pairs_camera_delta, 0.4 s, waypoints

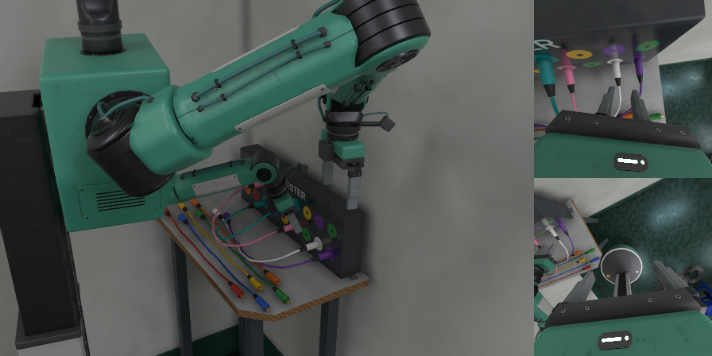R 151 26 1169, 0 91 42, 31 40 -86, 110. L 81 133 1582, 41 78 47, 22 42 -88, 30. Base. Camera 1738, 0 -91 -42

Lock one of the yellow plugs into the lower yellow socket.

R: position x=+0 y=+0 z=+1 | L: position x=-59 y=+12 z=-40 rotation rx=-0.5 ry=+26.5 rz=+12.6 | base forward=+0 left=+0 turn_left=+0.0
